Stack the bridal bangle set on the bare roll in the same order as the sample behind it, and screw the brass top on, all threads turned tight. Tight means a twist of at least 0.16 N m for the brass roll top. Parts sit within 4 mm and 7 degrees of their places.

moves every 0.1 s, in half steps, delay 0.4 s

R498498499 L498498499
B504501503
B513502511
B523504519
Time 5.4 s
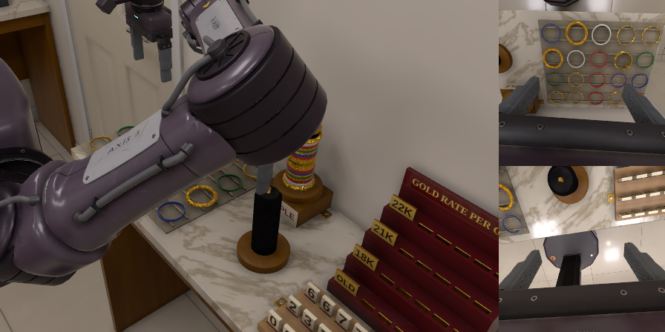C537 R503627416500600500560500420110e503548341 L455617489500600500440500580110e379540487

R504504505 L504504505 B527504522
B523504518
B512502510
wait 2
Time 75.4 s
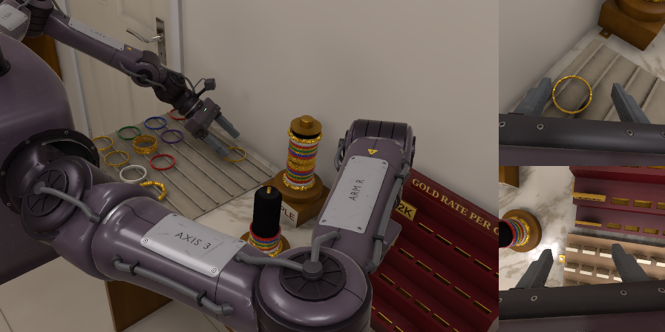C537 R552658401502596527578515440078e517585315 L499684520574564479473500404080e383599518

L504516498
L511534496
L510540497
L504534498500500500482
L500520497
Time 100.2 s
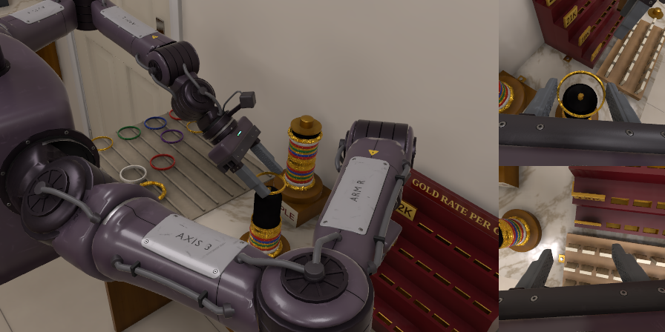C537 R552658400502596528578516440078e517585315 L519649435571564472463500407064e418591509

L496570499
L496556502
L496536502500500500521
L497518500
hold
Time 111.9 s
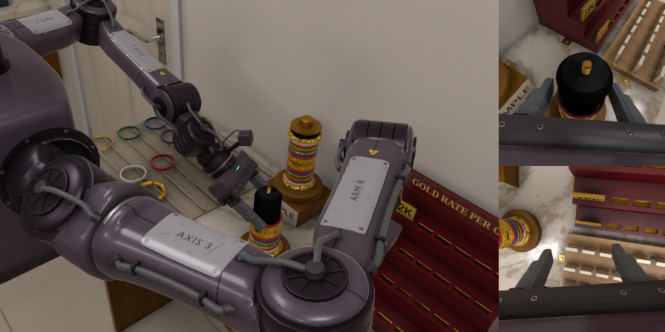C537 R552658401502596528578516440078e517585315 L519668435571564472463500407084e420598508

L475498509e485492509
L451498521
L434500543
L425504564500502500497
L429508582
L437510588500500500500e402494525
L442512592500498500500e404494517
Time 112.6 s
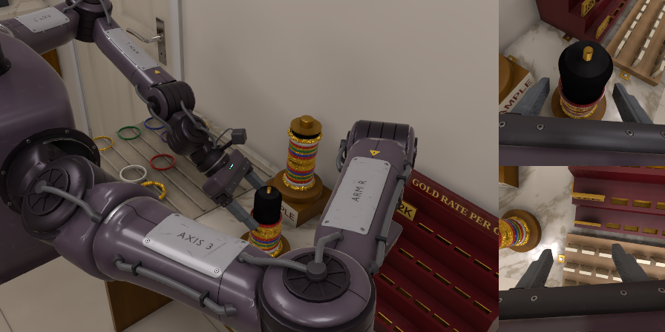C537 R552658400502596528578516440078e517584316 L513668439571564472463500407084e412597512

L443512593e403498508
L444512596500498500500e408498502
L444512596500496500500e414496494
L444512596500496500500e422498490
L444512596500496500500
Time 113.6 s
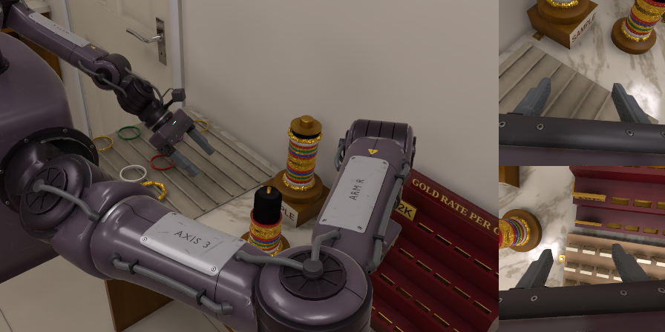C537 R552658401502596528578516440078e517584316 L480674489572564475467500406081e360595515

L445512594500496500500
L445512594
L447512595500496500500
L447514595
L445514594502498501500
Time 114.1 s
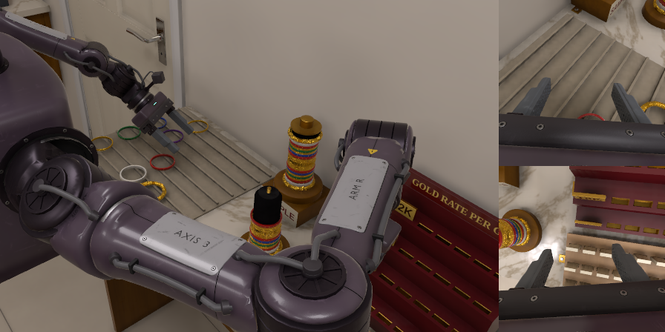C537 R551658401502596528578515440078e517584316 L465678516573564477470500405081e349597510

L445512591502498501500
L446512587
L456510570
L469506547
L484502523
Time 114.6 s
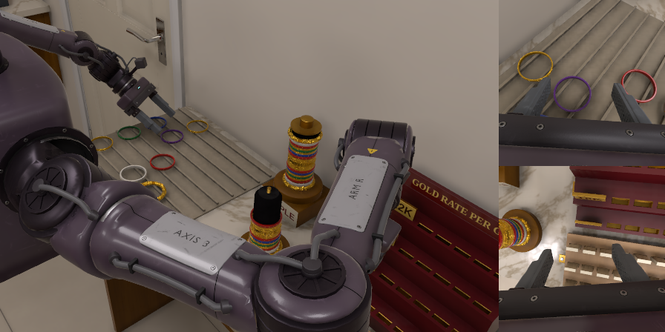C537 R551658401502596527578515440078e517584316 L450682542574564479472500404081e348597510

hold
L500498497
hold
hold
hold
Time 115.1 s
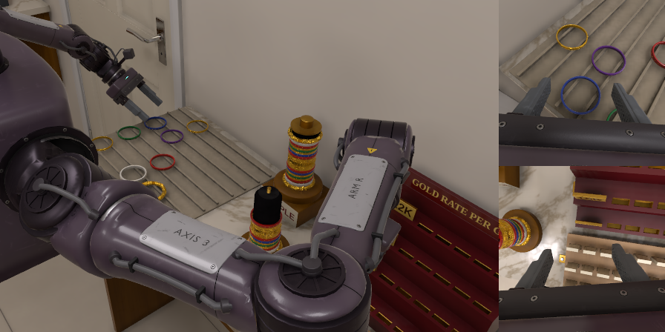C537 R551658401502596527578515440078e517584316 L441684556574564479473500404081e352598512

hold
L500498497
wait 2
L506516495
L512532494
L509538495
L505534496500500500482
L501520498
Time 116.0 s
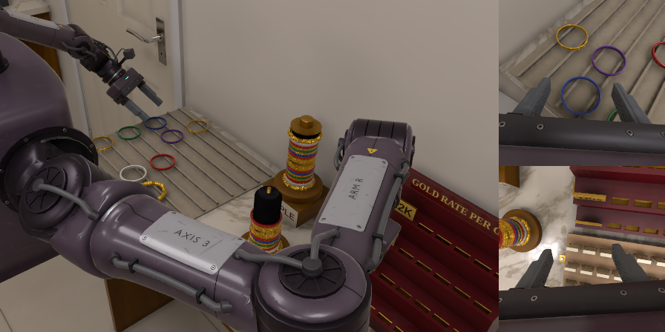C537 R551658401502596527578515440078e517584316 L441684556574564479473500404081e352599512

L500506497
hold
hold
L500498497500500500497
hold
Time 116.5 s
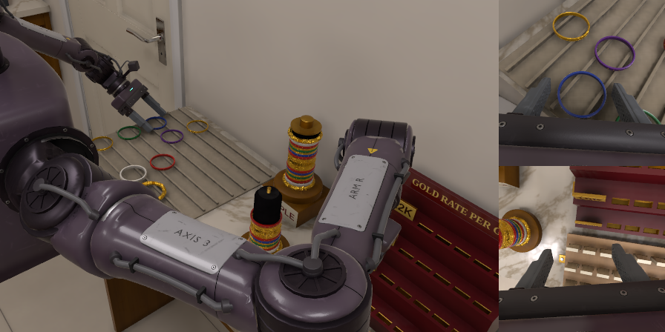C537 R551658401502596527578515440078e517584316 L444693556574564479473500404080e356602513

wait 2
L506480492
L516460482
L532446462
L546440440
L553442428
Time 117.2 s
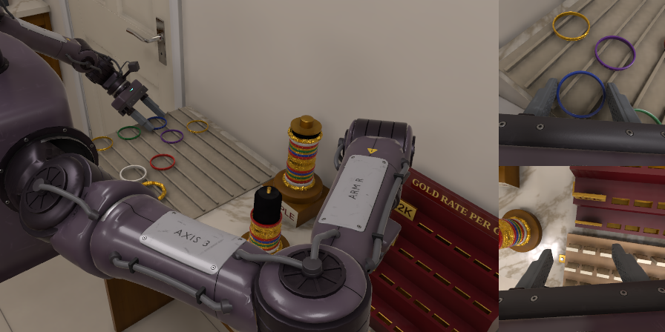C537 R551658401502596527578515440078e517584316 L444693555574564479473500404064e356601513

L554448423
L555452419500502500500e497486498
L555456419
L556456417498504499500
L556460414
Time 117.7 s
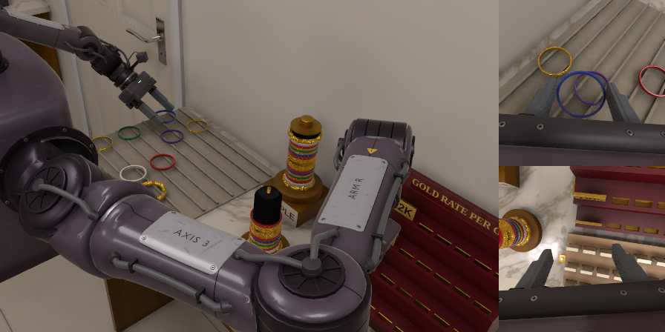C537 R551658401502596527578515440078e517584316 L455679542574564479473500404064e350597511

L554462413501504498500
L552464414
L554464413500504500500
L554464413e551482516
L554468413498504499500
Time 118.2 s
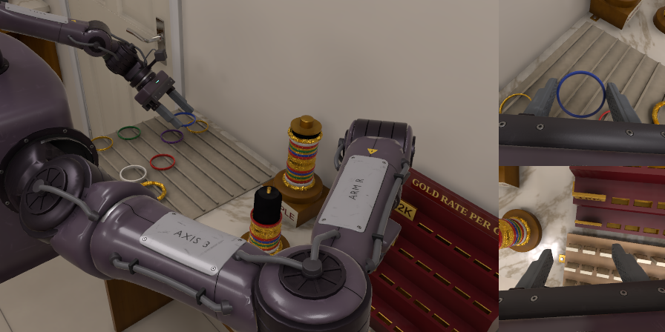C537 R551658401502596527578515440078e517585316 L471667519573564478471500404064e352595512

L553468412498504499500
L551470411500504500500
L551470411
L551472411500504500500e582482508
L551474411e586478503
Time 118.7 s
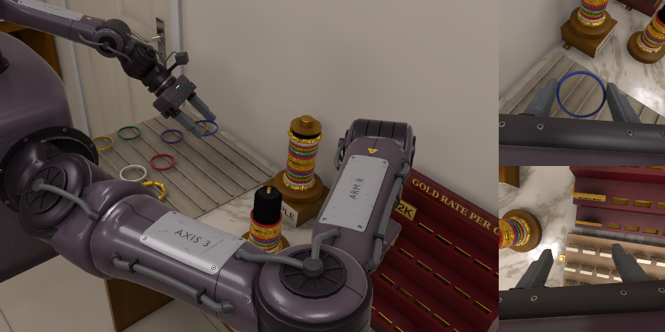C537 R552658401502596527578515440078e517584316 L487658495573564475468500405064e365592516

L551476411501502498500
L549476407501504498500
L548478408
L547482407
L544488407e596488471
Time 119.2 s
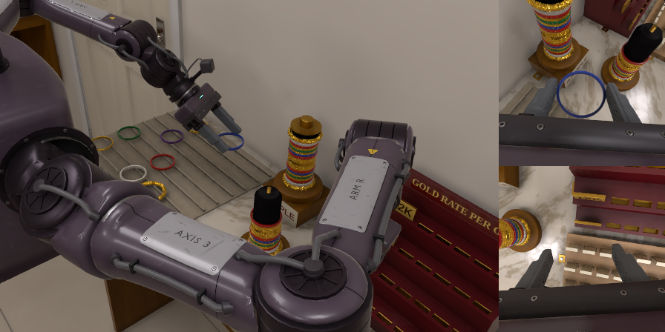C537 R552658401502596527578515440078e517585315 L502651470572564473465500406064e387587517

L540492409e590490466
L526500427e569496470
L513506447
L504502475
hold
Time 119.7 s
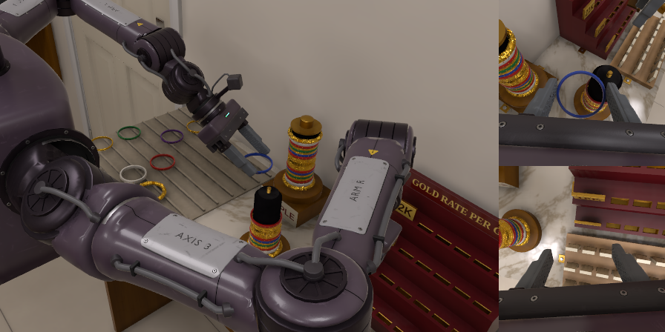C537 R552658401502596528578515440078e517585315 L516646445571564472463500407064e412584511

L496498502
hold
hold
hold
hold
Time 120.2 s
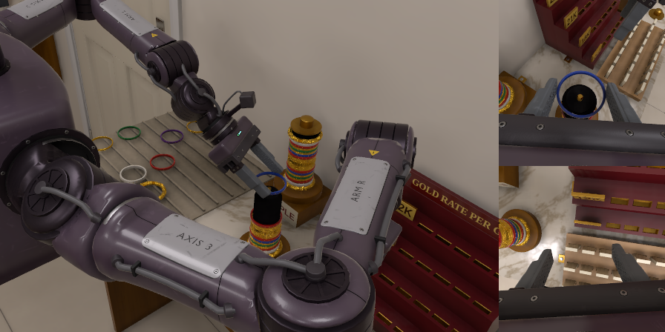C537 R552658401502596527578515440078e517584316 L519647435571564472464500407064e419584508

L496498502
hold
hold
hold
L496516499
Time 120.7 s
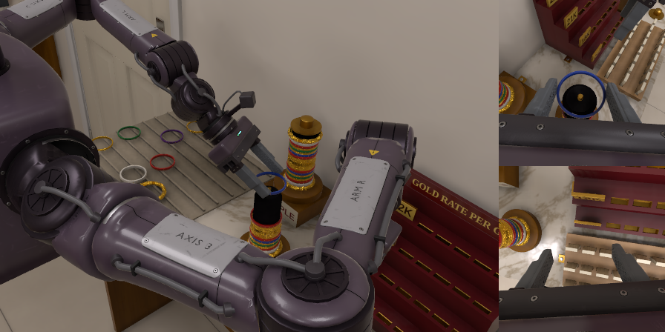C537 R552658400502596528578516440078e517585315 L519647435571564472463500407064e419584508

L497538500
L497558500
L497570500
L497564500
L497548500500500500520
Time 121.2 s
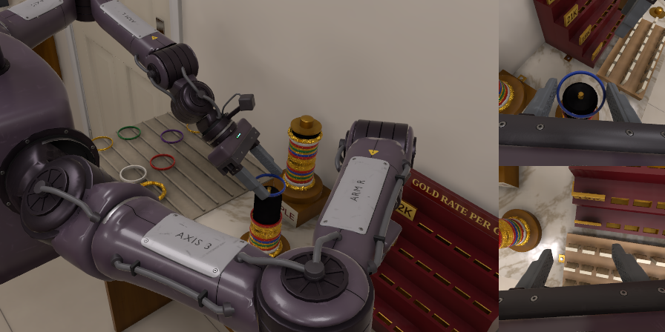C537 R552658400502596528578516440078e517585315 L519651435571564472463500407064e419587508

L496526502
L496508499
hold
hold
hold
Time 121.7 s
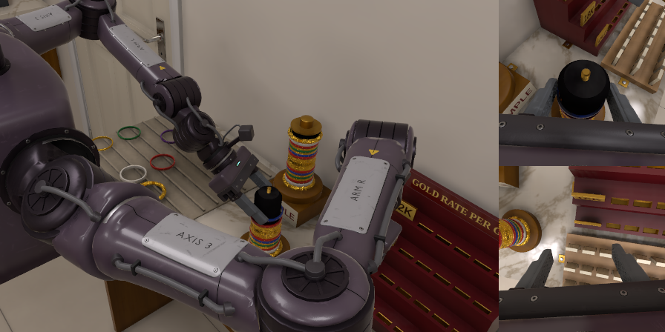C537 R552658401502596528578516440078e517585315 L519666435571564472463500407064e421595508

hold
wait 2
L475498509
L454500520
L440502545
L436506570500500500496e420492534
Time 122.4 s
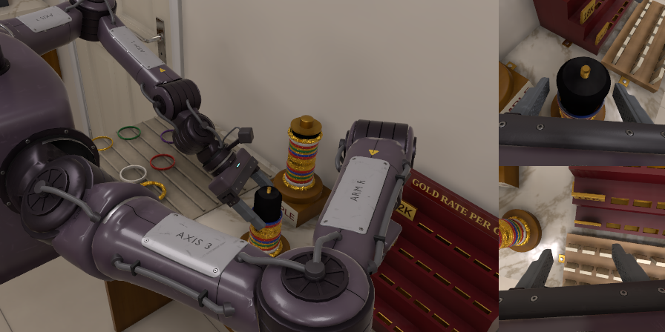C537 R552658401502596528578516440078e517585316 L519666435571564472463500407084e421595508

L444510586e411494530
L457514595e416498524
L463516600e419496516
L466514603500498500500
L466516603500496500500
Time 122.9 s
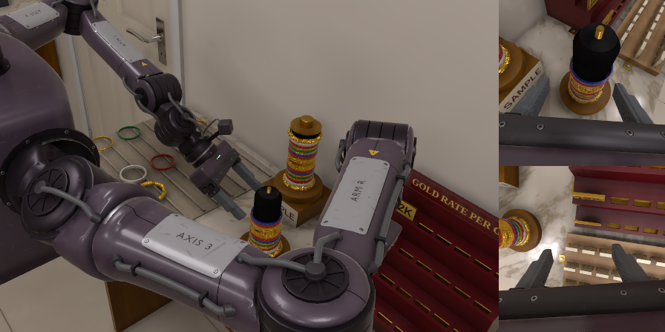C537 R551658401502596528578516440078e517584316 L506667447571564472464500407084e402594515

L465514604500496500500
L465516604500496500500
L468516604500496500500
L469516602500496500500
L469516602500496500500e472498496
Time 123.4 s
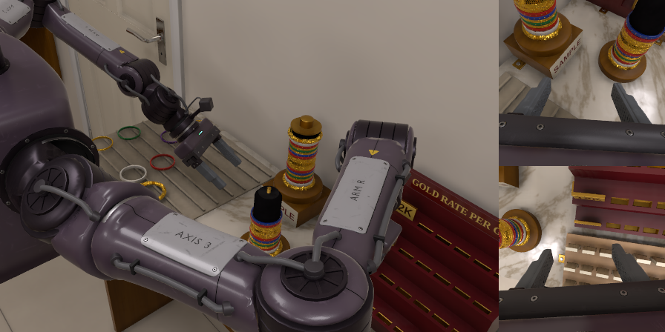C537 R552658400502596528578516440078e517585315 L497672475572564473465500406080e381594518

L466516603500496500500e478496498
L469512602500494500500
L469514602
L467516601500496500500
L466514603
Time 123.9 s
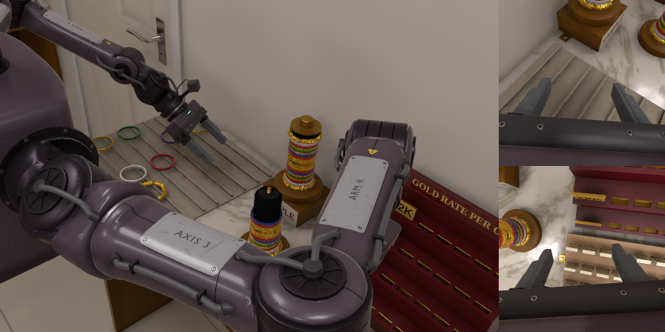C537 R552658401502596527578515440078e517585315 L488677504573564476468500405080e370595517

L466514603500496500500
L466514600
L465514594
L473510575
L481506551
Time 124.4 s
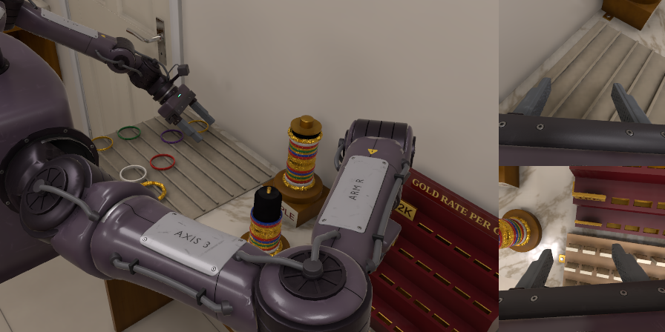C537 R551658401502596527578515440078e517585315 L479681533574564478472500404080e368596517

L489502524
hold
L498498499
hold
L498502499
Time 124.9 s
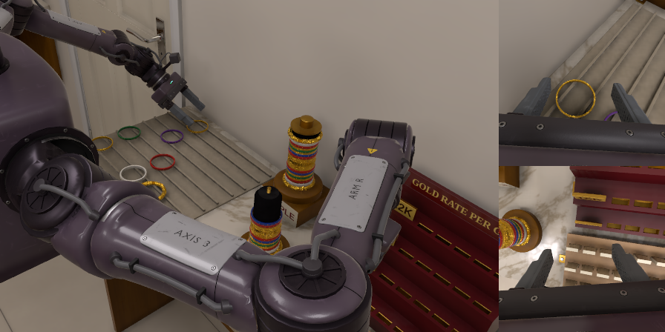C537 R551658401502596527578515440078e517585315 L472684554574564479473499404080e372599517

L505516496
L511532496
L511538496
L505534496500500500481
L501518498
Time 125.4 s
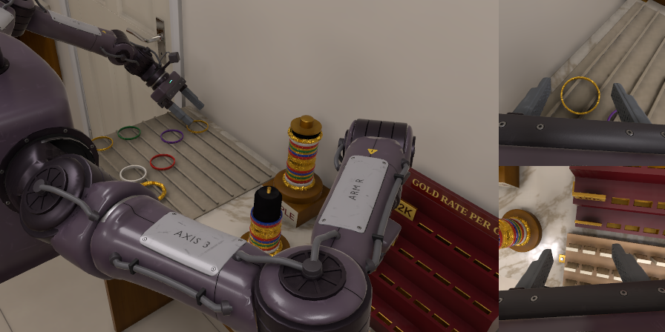C537 R551658401502596527578515440078e517585315 L472686554574564479473500404080e373600517

L497506498
hold
hold
hold
hold
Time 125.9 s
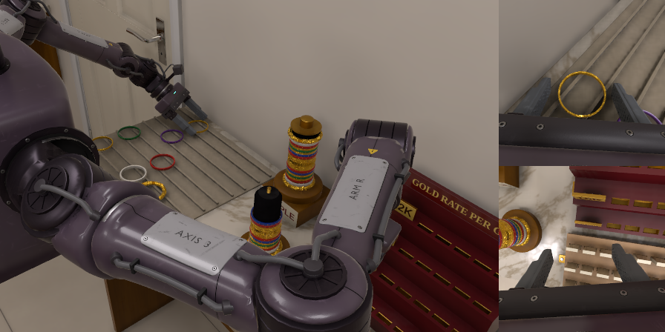C537 R551658401502596527578515440078e517585315 L474693553574564479473499404078e377604517

L500498500501500498497
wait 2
L501480496
L504458485
L510436465e477456500
L518426443e474454500
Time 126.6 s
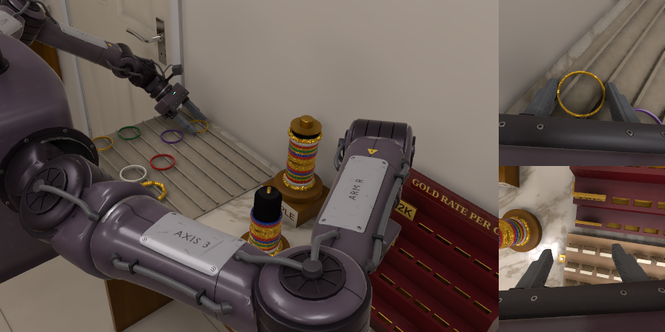C537 R551658401502596527578515440078e517585315 L474693553574564479472500404064e377604517

L526426427
L529436416
L532444413500502500500
L531450410
L532454409499504502500
